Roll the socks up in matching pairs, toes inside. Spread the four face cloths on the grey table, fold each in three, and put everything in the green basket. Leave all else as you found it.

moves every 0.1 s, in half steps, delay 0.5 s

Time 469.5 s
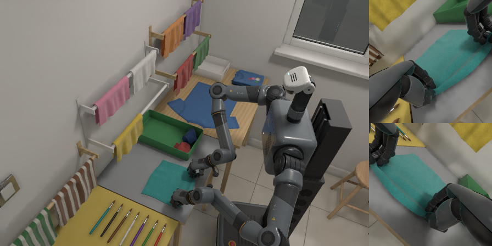C544 R533836494496600502404495527001t518543620i525560625m506560625r487554621e560752570 L513837452496600503585505447000t517456620i525440625m506445623r487447621e593768372

R488476507497500488500 L489476509492500491500
R486478508497500488500m500488495r500499500 L486478508492500491500i498520492
R483480507494500485500t503525487i498479491r500499500 L484480509492500486500
R479480508494500482500 L483480510491500484500
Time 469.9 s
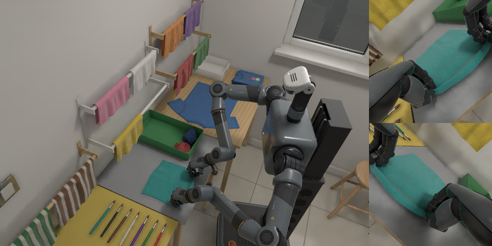C544 R532833495500600500404500527000t518543621i525559625m506559625r487554621e560749572 L512834452500600500585500447000t517456621i525440625m506445623r487447621e589765372

R477480509496500481500t503526487r500499500 L478482510489502485500t504476488r500501500
R476482511494500482500 L475482512488502484500
R476486511493500481500 L474486511490500483500m500506498
R476492511493500481500m500488494 L475492512490500483500i498521491m500507497
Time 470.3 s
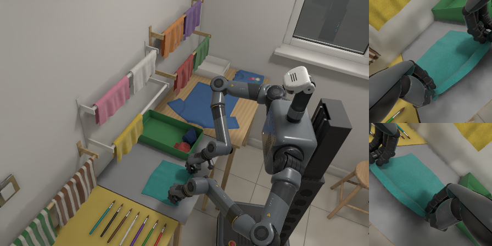C544 R530828496509600497404510527000t518543621i525559625m506559625r487552621e561745576 L510829454508600495584490447000t517456621i525440625m506445623r487447621e582763375

R474498511496500481500 L475498512488500484500t504476487
R474504511496500481500 L475502512489500485500t504475487r500501500
R474508511494500482500e496498493 L475508512490500487500
R475512512494500482500 L475512512490500487500
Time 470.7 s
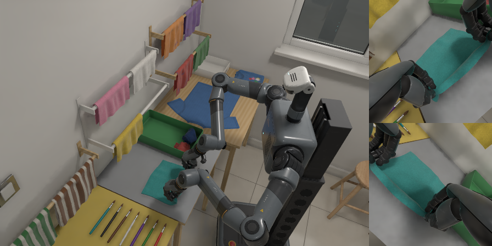C544 R525824498523597493407524526000t518542622i525559625m506559625r487551621e562741579 L505825456521597487582476448000t517455621i525440625m506446623r487448621e572763381

R476512511495500484500t503527486 L476512511491500484500
R478514510495500484500 L478514510491500484500
R480516509495500487500 L481514511491500489500
R483516507496500489500 L483516510492500491500
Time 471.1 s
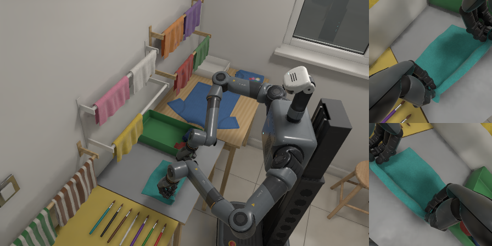C544 R520824500537592490411538525000t518542622i525559625m506559625r487551621e562741578 L500825458533592480578462451000t517455621i525441625m506446623r487448621e563764390

R486516508497502488500 L485518506492500491500
R485518506497500488500 L485520506494500490500
R487522505497500490500 L488522507494500490500
R489522504497500490500 L490522506493500492500
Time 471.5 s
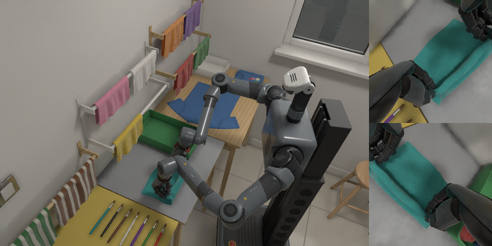C544 R515827503550586486417552523000t518542622i525559625m506558625r487551621e561743576 L495828461544586473572448454000t517455621i525441625m506446623r487449621e556765400

R493514504 L493512504
Rm500488495
hold
hold
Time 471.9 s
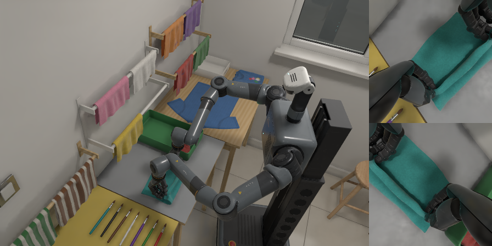C544 R512830504556581484422559522000t518542622i525559625m506558625r487551621e560747573 L492832462550581469568441457000t517455621i525441625m506446623r487449621e552766409

Rr500499500
Ri498479491
Li498521492
R500498500501500502500t502520491i499484494m500491496r500502500 L500498500501500502500t503483492i499516494m500504498r500498500
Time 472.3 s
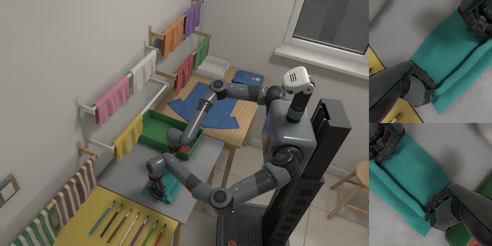C544 R511833504559579483424562522000t518542622i525558625m506558625r487551621e560749572 L491834462552579467567438459000t517455621i525441625m506446623r487449621e551767412

R500496500500500504500t500505498i499494497m500497498r499506500 L500496500502500503500t501498499i499507498m500498501r499494500
R498494501501500506500t499491501i500503499m500504499r499507500 L498494501505500504500t500512502i500498499m500492501r499489500
R497492502501500506500t499493501i500501499m500501499r499507500 L495494503505502504500t500510502i500500499m500495501r499494500
R493492504501500506500t499487501i501506500m500506499r499509500 L493492504503502505500t500516502i501494500m500491501r499492500
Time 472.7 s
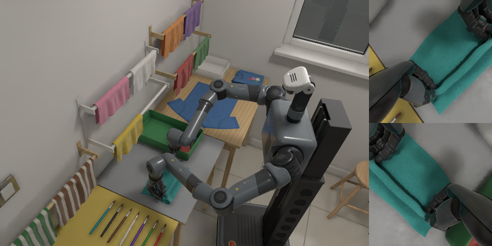C544 R511833504559579483424561522000t518542622i524558625m506558625r487551621e560749572 L491834462552579467567438459000t517455621i525441625m506446623r487449621e551767412

R491492505501500506500t499493501i500504501m500503500r499506500 L492490502504500507500t500507501i500497500m500497500r500498500
R491488505504500511500t500491500i501508500m500508500r499509500e500482504 L490488503506498510500t500508500i501493500m500493500r499493500e504490484
R489484504506500518500t500498500i500503500m500503500r500503500 L489486504509500516500t500501500i500498500m500498500r500497500
R485482506505500520500t500494500i501506500m500506500r499506500 L485482506513500518500t500506500i501493500m500493500r499493500
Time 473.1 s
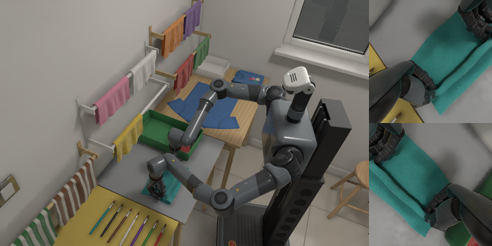C544 R510832504556581484422559522004t518538622i525559624m506560625r487556621e560748573 L491833463550581469568441457002t517460622i525442624m506442624r486442621e552767410

R483482510505500520500t500498500i500502500m500502500r500503500 L482480508513500518500t500502500i500497500m500497500r500497500
R476480511507500519500t500494500i501505500m500505500r499506500 L476478511510500517500t500506500i501494500m500494500r499494500
R476480511507500519500 L476480511510500517500
R485488506 L485488506
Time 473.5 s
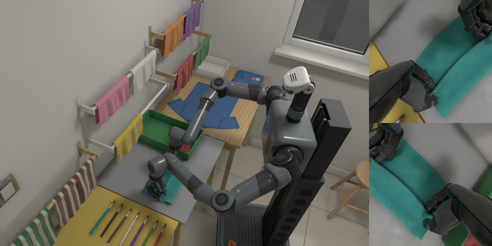C544 R508830506550585486418552523021t517528623i525565625m506565624r486565621e560744574 L488831464544585472572448455019t517471623i525436624m506436624r486436621e553765407

R497496502500500504500 L496496500502500503500
hold
R500500500
R497500502501500502500i500501500m500501500 L497502502501500502500t500501500i500499500m500499500r500499500
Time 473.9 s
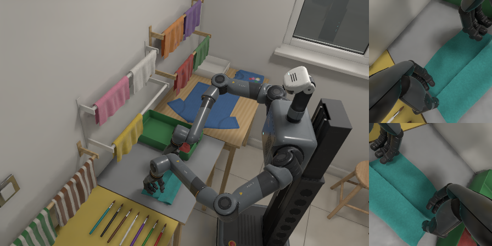C544 R503826508536593490411538525029t517524623i526570624m506570624r485571621e561742576 L483827466532593479578462451029t517476623i526430624m506430624r485430621e554765403

R476506514503500510500 L478506513507500508500
R455514526507500519500r500501500 L460512523512500516500
R452518528507500524500 L455516526513500522500t500501500
R459520526507500524500t500499500i500501500m500501500e499512498 L459518521513500522500t500501500i500499500m500499500
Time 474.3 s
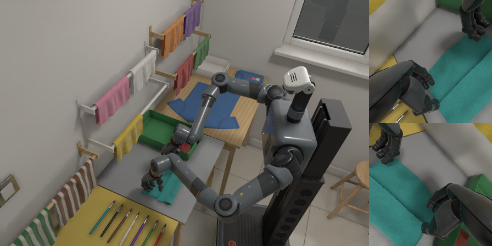C544 R502825508533594490410534526034t517521623i526572624m506572624r485572621e561741577 L482826466529594481579466450033t517478623i526428624m506428624r485428621e554765403

R470518520508500526500e504510502 L472518516515500521500
R483516510507500524500e505514504 L484516509515500521500
R493518504504500514500e504514502 L493518504508500514500
R499518503501500506500e503512501 L498518501
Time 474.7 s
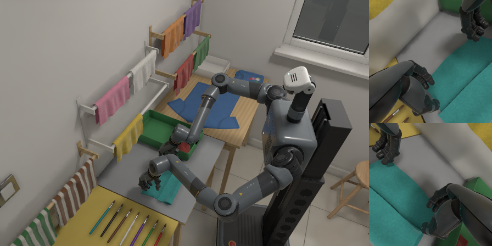C544 R495827512523597494407524527035t517521623i526572624m506573624r485573621e561743577 L476828470521597487582475448035t517479623i526427624m506428624r485427621e554768406

R499516503e502508499 L500518500
R500518500e501512497 L500518500
R502518499e501514497 L500518500
R502516499501500502500e501510497 L500516500
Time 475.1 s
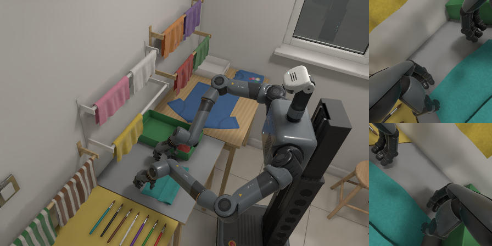C544 R489831516507600498404507527036t517521623i526573625m506574624r485573621e561746577 L470832473506600496584493447036t516479623i526427625m506427624r485427621e557772405

Re498500497 L502510499
R500502500
hold
hold
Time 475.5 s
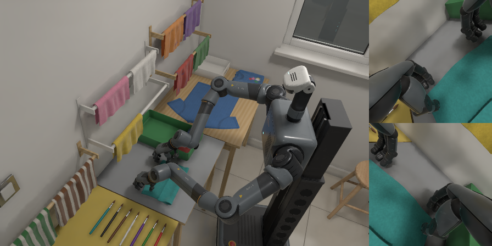C544 R488835516505600499404505527036t517520623i526573625m506574624r485573621e562749576 L469836473505600497584494447036t516479623i526427625m506427624r485427621e557773406

R502502499t500501500r500496500 L502502499t500499500r500503500
R506502499t501508499i500496500m500498500r500495500 L505502497t501490499i500505500m500502500r500505500
Rt500504500m500495500r500496500 L507502496t502479495i499511498m500506499
R506502499t500503500i500496500r500496500 L504504495t503469490i499518496m500510498
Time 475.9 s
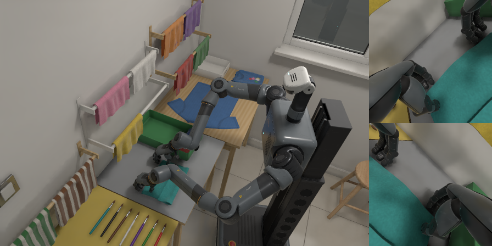C544 R488837516504600499404504527036t517520623i526573624m506574624r485573621e561749576 L470837473505600497584494447036t516479623i526426624m506427624r485427621e557774407

R506502499t500502501i500496500m500495500 L502502496501498502500t503472489i499517495m500511497r500503500
R505502497t500504500m500499500r500496500 L503500498t502482493i499512497m500509498r500505500
R505502497t501517496i499490498m500496499r500497500 L504498500i499510497m500506499r501506500
R506502499t503529489i499483495m500491497r500496500 L503500498t502487495i499512497m500505499r500505500
Rt504529488i499483494m500490497r500496500 L503500498i499513496m500506499r500505500
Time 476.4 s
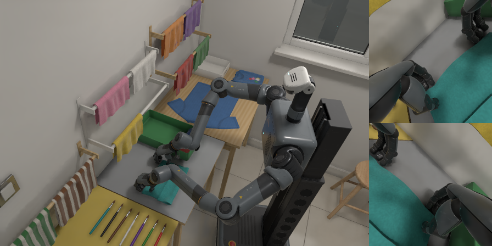C544 R489837516504600499404504527028t517525623i526570624m506570624r485569621e562749576 L471838473505600497584494447011t518462620i525436623m506432624r486432621e558774405

R503500501t503519492i499487496m500491498r500496500 L503500498t502486495
R503498498r500496500 L503500498i499514496m500506499r500504500
R503498498499500503500t502517492i499487495m500493498r500497500 L505500497501500502500t502485494i499514495m500506498
R503500498t502519491i499485494m500492497r500496500 Li499516495m500507498r500503500
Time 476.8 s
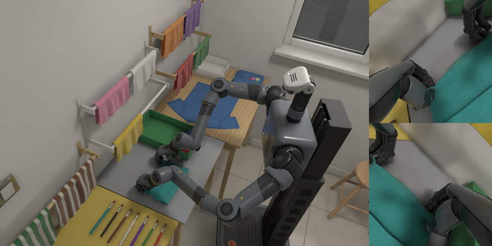C544 R491837515504600499404505527006t518540620i525560623m506565623r486564621e562749576 L471838472504600497585495447000t518455618i525439623m506439622r486437621e559775404

R504500500501500502500 L502500496t502484492i499516494m500508497r500503500
R504500500 Lt502483492i499517494
R503500498501500502500t503520491i499484494m500492497r500498500 L503500498501500502500t502481491i499518493m500508497
Lt503481490m500509497
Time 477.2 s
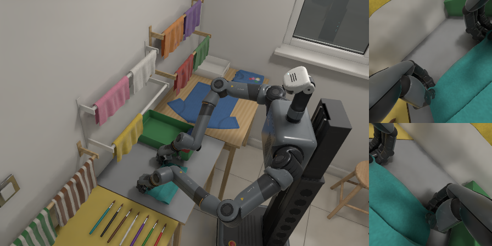C544 R491837515504600499404504527000t518543619i525559623m506561623r486560621e562749577 L472838472504600497585495447000t518454619i525439624m506440624r486441621e560775403

R503500498m500491497 L503500498t503480490i498519493r500501500
Rt503520490i499483494r500499500
Rt503521490r500499500 Lt503479489m500509496r500501500
Ri499482493m500490496 Li498520492m500510496r500502500
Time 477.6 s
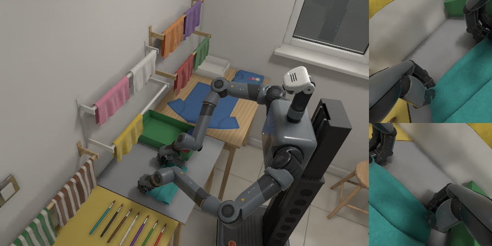C544 R492837515502600499404502528000t518544620i525559623m506560623r487557621e562749577 L473838471503600498585497447000t518454620i525439624m506441624r487445621e560775402

Rt503522489r500498500 Lt503478489
R500498500501500502500i498481493m500490496 L500500500501500502500
R502488499500500504500 L502490499503500505500
R502478496502500508500m500490496 L505478497504502507500
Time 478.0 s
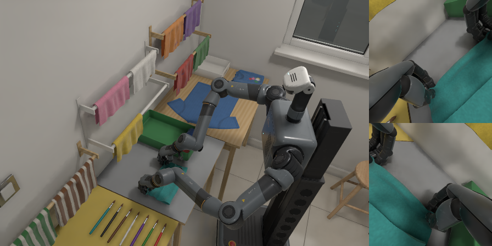C544 R492837515502600499404502528000t518543620i525559624m506560624r487555621e562749577 L473837471502600498585497447000t518455620i525440625m506442624r487446621e561775402

R504474495503500510500t503524488m500490496r500499500 L507472496505500509500m500510495
R509474495502500508500i498481492m500489496 L509474495507500508500
R509476495502500508500r500499500 L510478494507500508500
R510478494503500510500m500489495r500499500 L511478496505500509500
R515480494504500514500t503525488i498480492r500499500 L515480494507500512500
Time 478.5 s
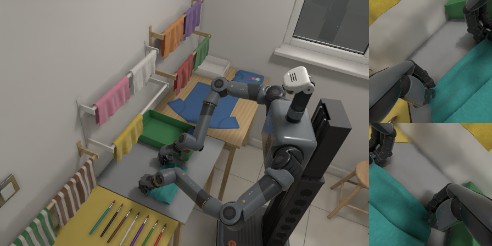C544 R493833514498600501404498528000t518543621i525558625m506559624r487553621e562749578 L474834471498600500585501447000t518454620i525440625m506442625r487447621e562775400

R518480492505500516500e502496503 L518480492511500515500
R522482490506500518500e500496500 L521480488511500515500
R524482489507498519500t503526487m500489495r500499500e499500498 L524482489510500517500
R526488489506500518500i498479491m500488495e498504497 L525488488510500517500
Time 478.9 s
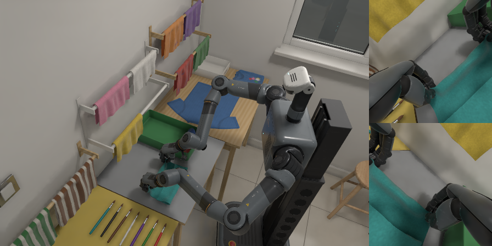C544 R494829513492600502404491528000t518543621i525558625m506558625r487552621e563747579 L475830470493600504584508447000t518454620i525440625m506442625r487447621e566775395

R526492489506500518500 L525492488512500516500
R525498488506500518500r500499500 L525498488511500515500
R528502488506500518500 L527502487509500516500e549520485
R530504487506500518500 L527504487509500516500
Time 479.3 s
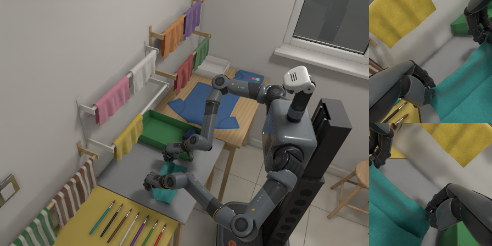C544 R498824511478597506406477527000t518543621i524558625m506558625r487552621e563747580 L480826468481597512583522448000t518454620i525440625m506442625r487447621e574777388

R528506488506500518500 L527506487511500515500
R527508487506500518500m500488494 L528508488512500516500
R526510489506500518500 L525508488509500516500i498521491
R524510489504500514500 L524510489508500514500
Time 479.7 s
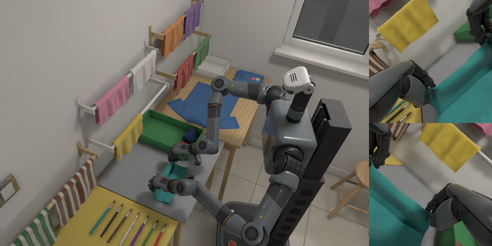C544 R505823509463592510411462526000t518543621i524558625m506558626r487550621e563749578 L486824465468593520578538451000t518454620i525440625m506442625r487447621e585782384

R522512490504500511500e495516480 L522512490507500512500
R523514491504500511500e496518477 L522516490506500510500
R520516491504500511500e500524479 L522520490506500510500
R520522491504500511500e500524479 L519524489506498510500
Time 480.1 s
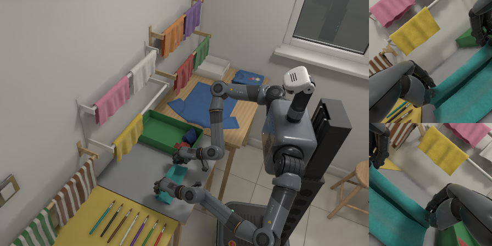C544 R509825507453587513416451524000t518543621i524558625m506558626r487550621e562754574 L491825463459587526574549453000t518454620i525440625m506442625r487447621e598789384

R518522492503500512500 L517524490507498508500
R511514496 L511514496504500507500
hold
L500500500500500500500t503478489
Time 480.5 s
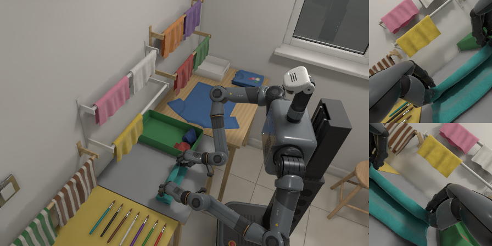C544 R514828504444581516422442522000t518543621i525558625m506558626r487550621e562759570 L496829461451581531568558456000t518454620i525440625m506442625r487447621e609796388

hold
hold
R503498498 L503498501499500498500t503479489m500511495r500501500
R503498498501498497500t502518492i499483493m500491495r500502500 Lt502486493i499516494m500508496r500499500
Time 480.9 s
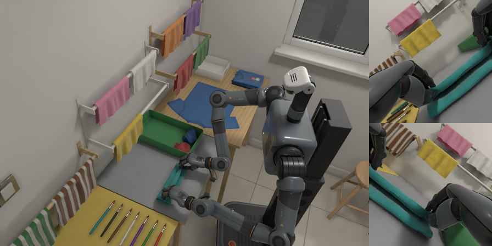C544 R516830504441579517424438522000t518544621i525558625m506558626r487550621e562762567 L498832460447579533566562458000t518454620i525440625m506442625r487447621e616800392

R505496497500498496500t500501499i500495497m500498497r499508500 L505496497499500498500t500502500i500506497m500502498r499494500
R507494496t499493502i500499499m500500499 L509494495498500497500t499512503i500501499m500499499r499493500
R511494496499502498500t499485502i501506499m500506499r499512500 L511494496498500497500t499519503i500495499m500493499r499492499
R511494496498500497500t499488503i500502500m500503500r500505500 L511494496498500497500t499515503i500498500m500497500r500495500
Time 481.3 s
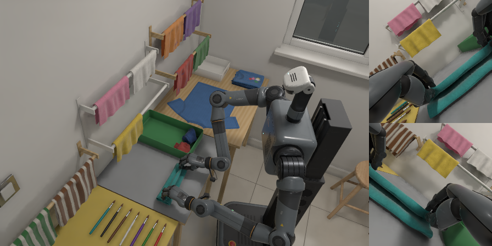C544 R517830503441579517424439522000t518544621i525558625m506558626r487550621e562762567 L498831460448579532567561458000t518453620i525440625m506441625r487447621e615799391

R511490496497500490500t499487501i501508500m500508500r499508500 L511490496495500491500t500513501i501493500m500493500r499492500
R513488495495500484500t500497500i500502500m500502500r500502500 L513486495492500486500t500504500i500498500m500498500r500495501
R517484493494500482500t500494500i501507500m500507500r499507500 L517482493491500484500t500505500i501493500m500493500r499492500
R520480491497500483500t501500500i500501500m500501500r500502500 L521480492491500484500t500501500i500497500m500497500r500497500
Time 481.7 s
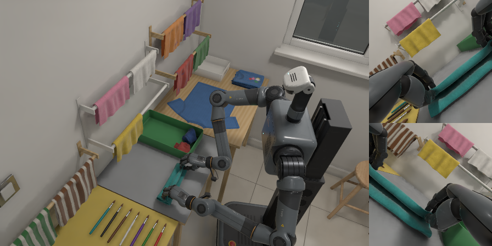C544 R518829503443580516423440522005t517537623i525559624m506559625r486559621e562762568 L499830459450580531568559457007t517463622i525440624m506440624r486441621e616797389

R524476489497500483500t500494500i501506500m500506500r499507500e498484508 L523478491489500485500t500506500i501493500m500493500r499493500
R524478489495500484500t500495500i501506500m500506500r499506500e498484508 L523478491490502487500
R515486494497500490500 L515486494495502491500
Ri500503500m500503500
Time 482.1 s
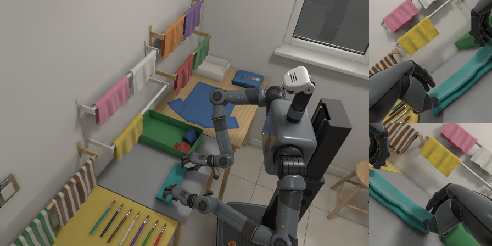C544 R522827501451586513417449524021t517527624i525565625m506565625r486565621e562760570 L503828458457586527573551454023t517474623i525434624m506434624r486434621e613790382

hold
hold
R496496500497514495500t500499500i500501500m500501500r500501500 L494494501496516498500m500499500
R491492501494526490500t500498500 L489490502494530497500t500501500i500499500r500499500
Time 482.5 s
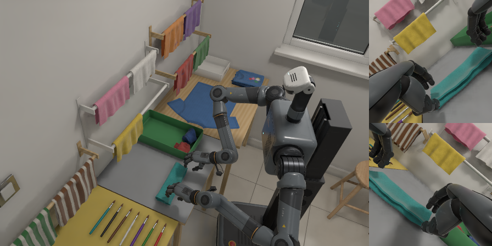C544 R526823499460591511412459525035t517522624i526573625m506573625r485573621e562758572 L508824455465591522577541451036t517479623i526427624m506427624r485427621e609780374

R489492502492528491500r500501500 L486490499494536494500
R489492502492526491500t500498500i500501500m500501500r500501500 L486492499494536494500t500502500i500498500m500499500r500498500
R492494502495522491500i500501500m500501500r500501500e499510487 L487492498495528496500
R493494504497518495500e497504488 L493494500496522498500
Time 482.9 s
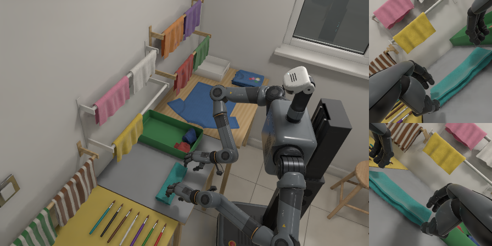C544 R526822499464592512413462532036t517521624i526573625m506574625r485574621e562759572 L507823456468592523573539444036t517480623i526427624m506426624r485427621e606776373

R496494500495516496500 L496496500496520498500
R496496500497516495500t500499500i500501500m500501500r500501500 L493496500496518498500t500501500m500499500
R494498501497514495500 L494496501498518497500
R495496503497512495500 L495496499496516498500
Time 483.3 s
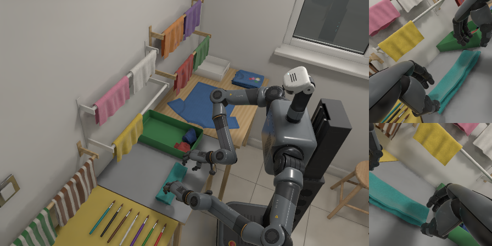C544 R524821500472595514418469547039t517519624i526574625m506575625r485575621e562762569 L504822456476594525561535428039t517481623i526425624m506426624r485425621e591754369

R495496503497512495500 L492496498496514498500
R496496500498512497500 L495500499496516498500t500501500i500499500m500499500r500499500
R494496501495516496500t500499500i500501500m500501500r500501500 L494500497496522498500
R490496503493524492500e492490486 L490500499495530496500t500501500i500498500m500499500r500498500
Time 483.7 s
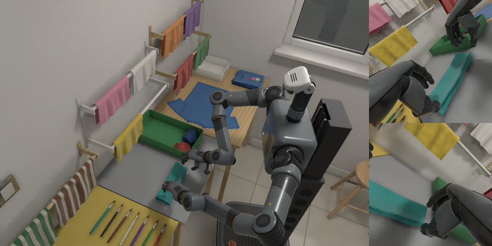C544 R523820500477596514423474558040t517518624i526575625m506575625r485575621e562764567 L503821456481595527550533420041t517482623i526425624m506425624r485425621e579738373

R488494503492528491500t500498500m500501500e482468481 L488498500493534495500m500499500
R488494503494528490500t500499500e482466481 L489500502492536493500e456484544
R490494503492528491500i500501500m500501500r500501500e489478485 L489500502493536495500e464502537
R489494504490530494500e493488492 L489502502495534499500e467510531
